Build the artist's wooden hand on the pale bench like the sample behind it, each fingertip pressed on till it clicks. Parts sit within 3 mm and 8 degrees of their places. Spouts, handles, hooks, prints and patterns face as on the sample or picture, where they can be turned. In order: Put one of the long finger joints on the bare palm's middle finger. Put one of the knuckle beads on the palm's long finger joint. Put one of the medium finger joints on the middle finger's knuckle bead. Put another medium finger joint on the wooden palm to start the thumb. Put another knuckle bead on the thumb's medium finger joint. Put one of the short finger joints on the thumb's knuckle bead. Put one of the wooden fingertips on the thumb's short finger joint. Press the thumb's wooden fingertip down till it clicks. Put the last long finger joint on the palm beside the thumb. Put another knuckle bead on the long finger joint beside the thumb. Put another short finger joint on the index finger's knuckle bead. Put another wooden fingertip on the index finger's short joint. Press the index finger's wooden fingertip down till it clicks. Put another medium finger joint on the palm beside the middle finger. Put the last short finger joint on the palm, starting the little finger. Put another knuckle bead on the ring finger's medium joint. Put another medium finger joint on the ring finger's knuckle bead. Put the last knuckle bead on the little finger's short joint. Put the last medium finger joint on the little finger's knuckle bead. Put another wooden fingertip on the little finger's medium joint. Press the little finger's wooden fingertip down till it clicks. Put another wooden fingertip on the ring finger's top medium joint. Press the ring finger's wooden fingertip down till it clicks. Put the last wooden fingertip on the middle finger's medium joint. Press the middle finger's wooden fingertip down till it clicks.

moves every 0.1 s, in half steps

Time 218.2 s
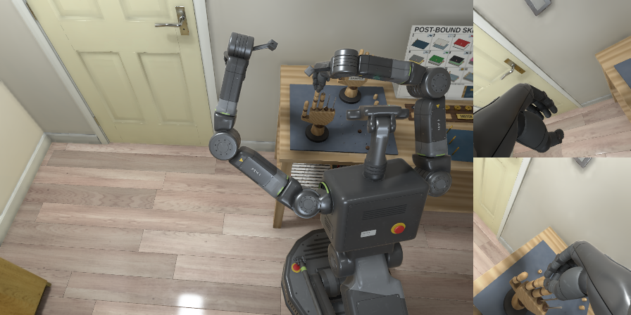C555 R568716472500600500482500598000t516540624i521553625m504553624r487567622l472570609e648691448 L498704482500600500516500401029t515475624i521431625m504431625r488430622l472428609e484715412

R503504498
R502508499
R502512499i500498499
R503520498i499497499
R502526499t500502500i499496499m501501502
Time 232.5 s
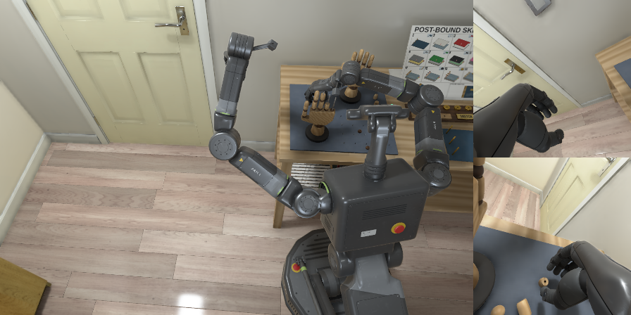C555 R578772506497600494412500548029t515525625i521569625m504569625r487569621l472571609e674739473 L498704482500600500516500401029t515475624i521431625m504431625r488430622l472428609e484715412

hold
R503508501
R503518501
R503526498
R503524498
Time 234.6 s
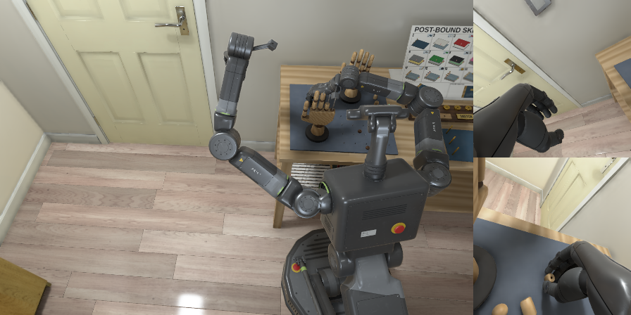C555 R578777506497600494413500548010t515536624i522561626m503560628r487569621l472571609e675742473 L498704482500600500516500401029t515475624i521431625m504431625r488430622l472428609e484715412

Rt499505498
hold
hold
hold
hold
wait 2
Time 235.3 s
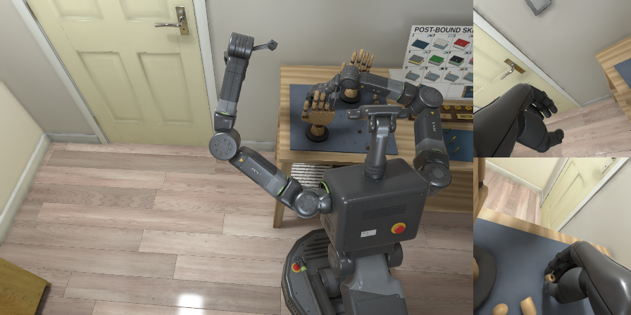C555 R578777506497600494413500548010t514536624i522560627m503560628r487569621l472571609e675742473 L498704482500600500516500401029t515475624i521431625m504431625r488430622l472428609e484715412

R502490499
R502478499
R502458496499502503500t500501500
R503440493501504502500t500503500
R507420488500512500500t500505500
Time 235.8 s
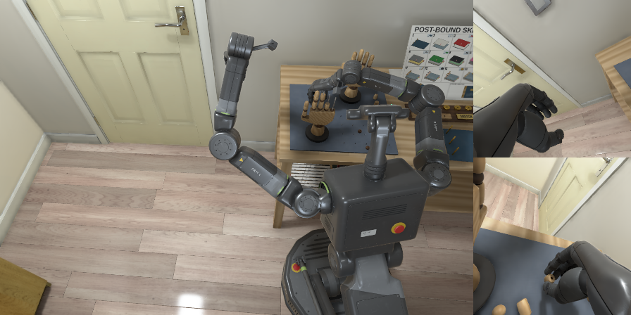C555 R578769505496600494414500550010t514535625i522559627m503560628r487569621l472571609e675738473 L499704482500600500516500401029t515475624i521431625m504431625r488430622l472428609e484715412

R510406482502520499500t501508499
R514404474502530499500t501510497e503432482
R516414469502534499500t501508497
R519420466502538499500
R518426465502540499500
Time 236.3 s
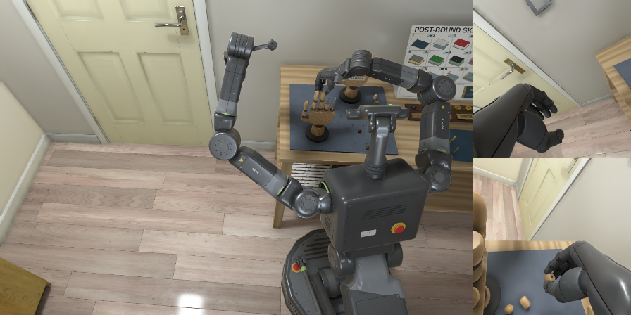C555 R581748499496600496429500570009t514537624i522560627m503561628r487569621l472571609e675722468 L498704482500600500516500401029t515475624i521431625m504431625r488430622l472428609e484715412

R518428465501540497500
R517430463501538497500
R516430461501538497500
R515434460501538497500
R512438459501538497500
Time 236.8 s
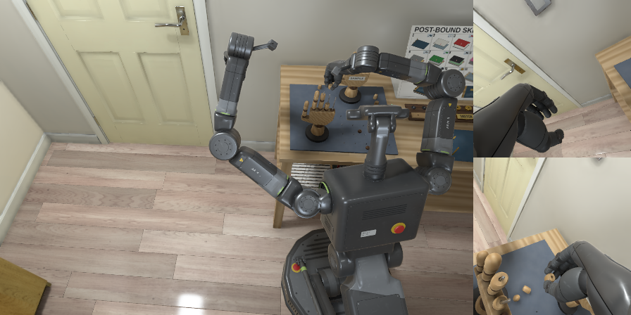C555 R585731490497600498457500590009t514537624i522560627m503561628r487569621l472571609e673707461 L498704482500600500516500401029t515475624i521431625m504431625r488430622l472428609e484715412

R508444457501538497500
R506450453501538497500e472448463
R504458450501538497500e469450463
R501468450501538497500e466456465
R496476450501538497500
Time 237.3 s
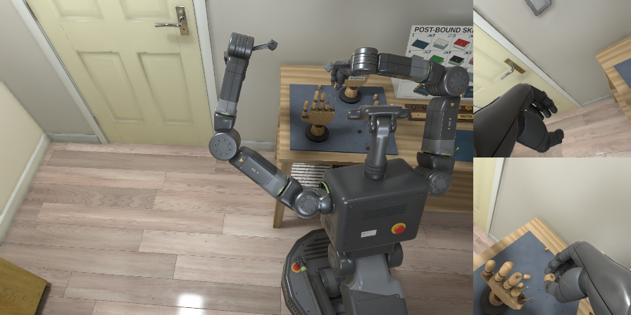C555 R586719477499600500493500600009t514537624i522560627m503561628r487569621l472571609e665694452 L498704482500600500516500401029t515475624i521431625m504431625r488430622l472428609e484715412

R496486453499534498500
R496496460499530498500
R498506471500520500500
R500510481500512500500
R502508492
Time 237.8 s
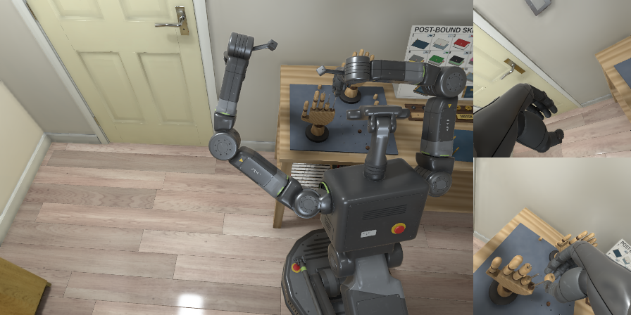C555 R584720470500600500513500599009t514537624i522560627m503561628r487569621l472571609e659690447 L498704482500600500516500401029t515475624i521431625m504431625r488430622l472428609e484715412

hold
hold
hold
R502502496506500498500
R504506495511500498500
R504508495509500499500
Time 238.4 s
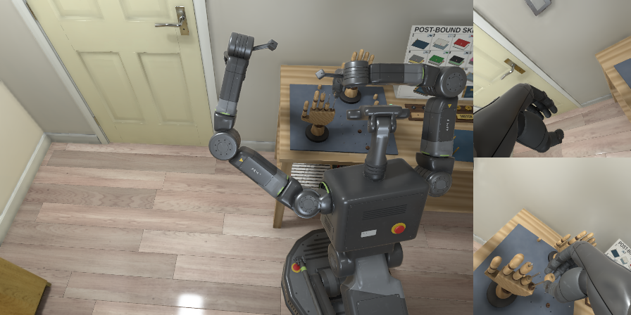C555 R584721469501600504513496599009t514537624i522560627m503561628r487569621l472571609e659689447 L498704482500600500516500401029t515475624i521431625m504431625r488430622l472428609e484715412

R503508498
R502510499
R502510499
R503506498
R503500498
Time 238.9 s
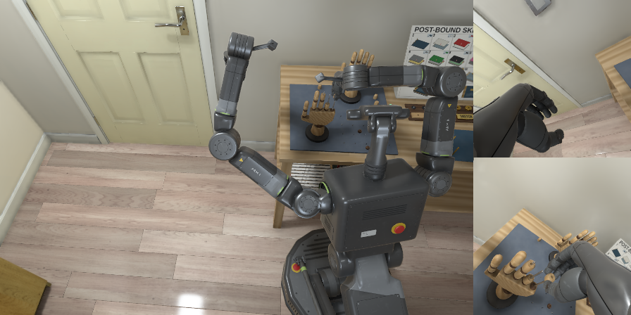C555 R585723469501600505513495599009t514537624i522560627m503561628r487569621l472571609e659690447 L498704482500600500516500401029t515475624i521431625m504431625r488430622l472428609e484715412

hold
hold
R503512498
R503530498
R503552498
R502562499
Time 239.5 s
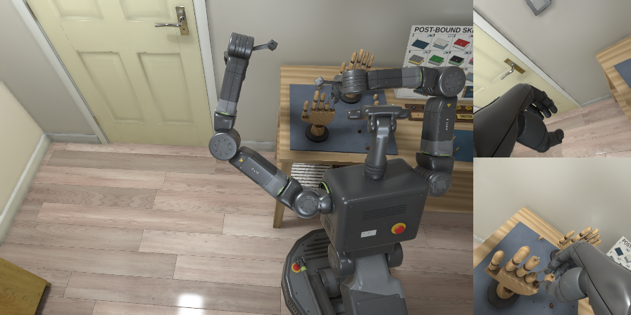C555 R585729469501600505513495599009t514537624i522560627m503561628r487569621l472571609e660691449 L498704482500600500516500401029t515475624i521431625m504431625r488430622l472428609e484715412

R501558497
R503540498
R502520496
hold
hold
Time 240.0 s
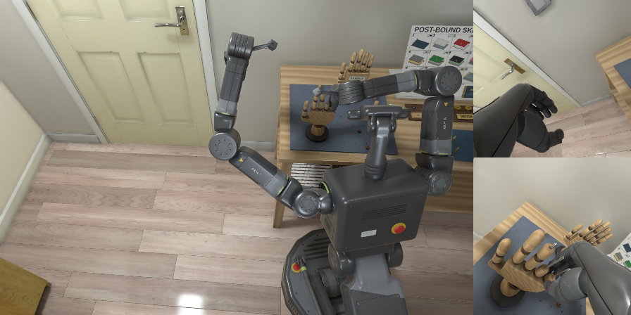C555 R585739469500600505513495599009t514537624i522560627m503561628r487569621l472571609e660694452 L498704482500600500516500401029t515475624i521431625m504431625r488430622l472428609e484715412

R502498499
Rt499500500i500497499m500498499
Rt499500500i500499500m500499500
R502496499t501500500i500501500m500501500r500501500l500501500
R503486498t501500500i500502500m500502500r500502500l500502500e500494493
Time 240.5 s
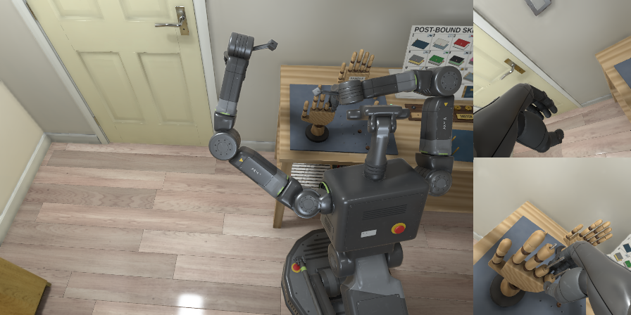C555 R585738469501600505513495599011t514535625i522561627m502561628r487569621l472571609e660694452 L498704482500600500516500401029t515475624i521431625m504431625r488430622l472428609e484715412

R503474498t501499500i500503500m500502500r500503500l500503500
R503460498t500498500i500503500m500503500r500503500l500503500
R502446499t500494500i500506500m500506499r500505500l500505500
R502434499t500489500i499508499m501508498r500510500l501508500
R503432498t501492500i499505499m501505498r500507500
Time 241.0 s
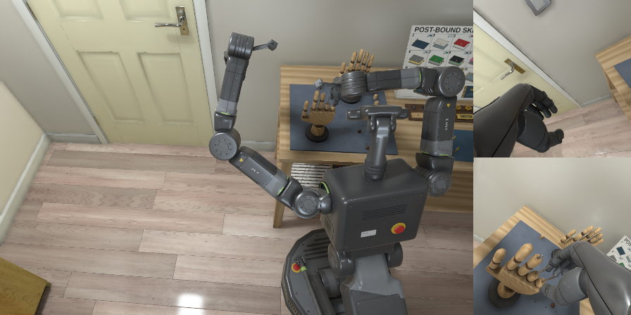C555 R585728469501600505513495599024t514530625i522568627m503568627r487577621l472578609e660691449 L498704482500600500516500401029t515475624i521431625m504431625r488430622l472428609e484715412

R511454498i499502499m501501499r500503500l500502500
R519486500500502500500m501499499r500498500l500498500
R535526503500506500500i500499500r500496500l500496500
R547560506498508501500i500499500r500496500l500496500
R556584507498508501500r500495500l500496500e550526522
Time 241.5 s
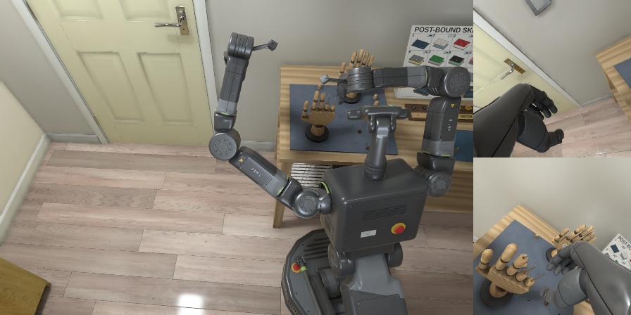C555 R589726470501600504516495599029t515525625i521569626m504569625r487577621l473578609e665692449 L498704482500600500516500401029t515475624i521431625m504431625r488430622l472428609e484715412

R563594505498510501500r500496500l500496500
R568596502497510499500r500495500l500496500
R570596502496512500500r500496500l500496500
R573594503496512500500r500497500
R575590502497512499500l500499500e559542514
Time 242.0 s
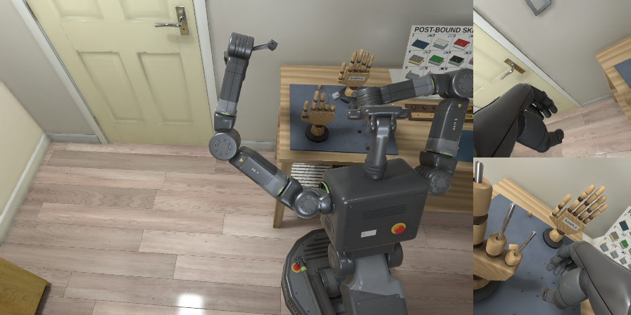C555 R607753471500600502526498597029t515525625i521569626m504569625r487570621l472572609e679701455 L498704482500600500516500401029t515475624i521431625m504431625r488430622l472428609e484715412

R574586500498510501500e559540507
R568580499498510501500
R549564499
R528548499499504498500
R512524500
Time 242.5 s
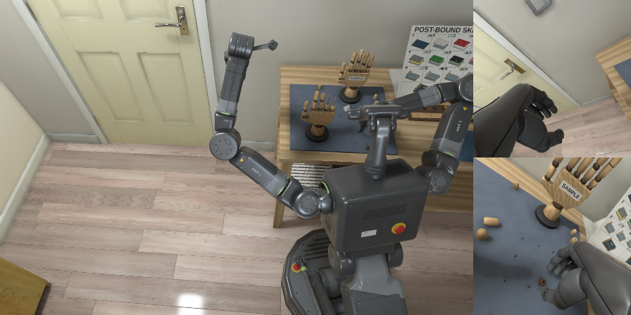C555 R621772471500600500532500595029t515525625i521569626m504569625r487570621l472571609e691711457 L499704482500600500516500401029t515475624i521431625m504431625r488430622l472428609e484715412

hold
hold
hold
R502506499
R502516499
R502522499
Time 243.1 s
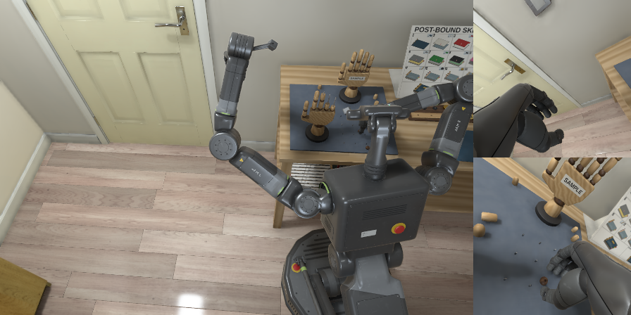C555 R622775471500600500532500595029t515525625i521569626m504569625r487570621l472571609e690712458 L498704482500600500516500401029t515475624i521431625m504431625r488430622l472428609e484715412

R502520499
R501512497
hold
hold
hold
Rt500508500i501496500m499496501
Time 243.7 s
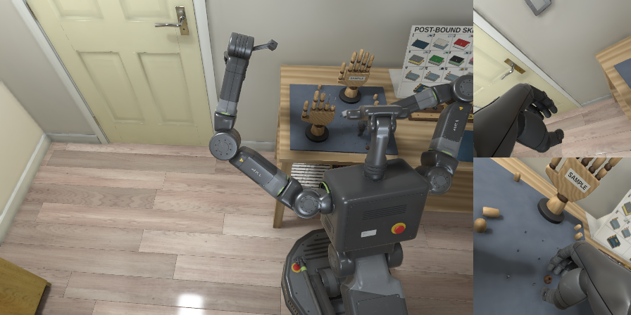C555 R622778471500600500532500595029t515525625i521569626m504569625r487570621l472571609e690713459 L498704482500600500516500401029t515475624i521431625m504431625r488430622l472428609e484715412

hold
Rt501509500i500496500m499496501
Rt501506500i500496500m500496501
Rm500496501
Ri500496500m501496500
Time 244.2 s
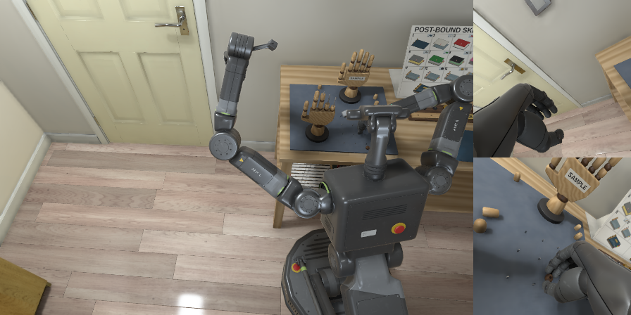C555 R622778471500600500532500595012t516536625i522563626m503564627r487570621l472571609e690713459 L498704482500600500516500401029t515475624i521431625m504431625r488430622l472428609e484715412

Ri499496500m501495500
Rm501495499
Ri499496500m500494499
Rt499501499
Rt498501499i500496500
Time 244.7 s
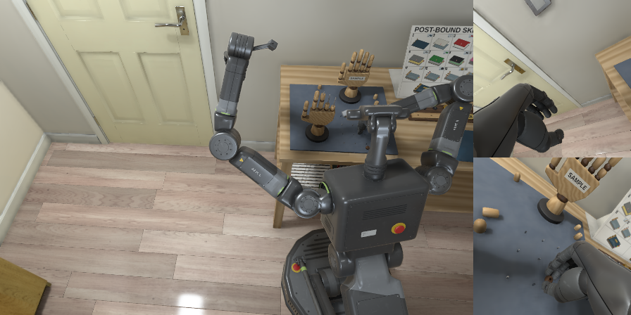C555 R622778471500600500532500595010t516534625i521559626m504559627r487570621l472571609e690713459 L498704482500600500516500401029t515475624i521431625m504431625r488430622l472428609e484715412

Rt498502499i500494499
Rt499506498i500495499
Rt499509498i500497499
R502498499
hold
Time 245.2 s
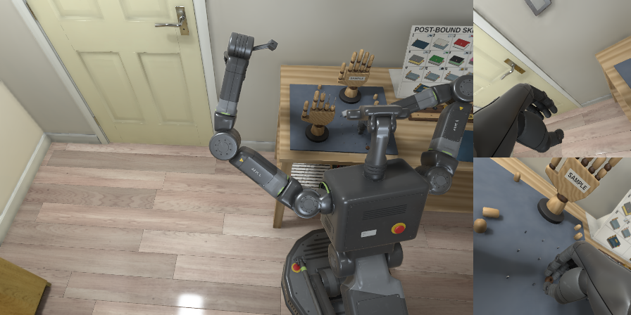C555 R622778471500600500532500595008t514534625i521557626m504558627r487570621l472571609e690713459 L498704482500600500516500401029t515475624i521431625m504431625r488430622l472428609e484715412

hold
R502490499t500504499
R502478499t500506498
R499462498t500508498
R494446499t500509497e505476485
